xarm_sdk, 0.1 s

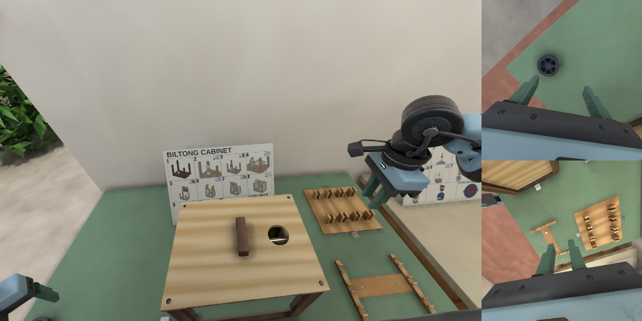R 392 -353 311, 0 -2 -100, 99 -16 0, 26. L 286 484 113, 4 1 -100, 65 -76 2, 85. Base. Head -6 40. Camera 155 -8 659, 76 -7 -64, -10 -100 0
right.set_servo_cartesian([391.8, -353.2, 311.2, 179.9, 0.9, 80.6])
right.set_gripper_position(201)
left.set_servo_cartesian([285.6, 484.2, 113.1, 178.9, -1.9, 40.7])
left.set_gripper_position(657)
base.move(0.0, 0.0, 0.0)
head.move(-5.6, 40.2)

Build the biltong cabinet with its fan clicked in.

right.set_servo_cartesian([391.8, -353.3, 311.4, 179.9, 1.0, 80.6])
left.set_servo_cartesian([274.5, 510.9, 81.4, 179.2, -0.8, 43.6])
base.move(-0.2, -0.2, 0.0)
head.move(-5.6, 40.3)
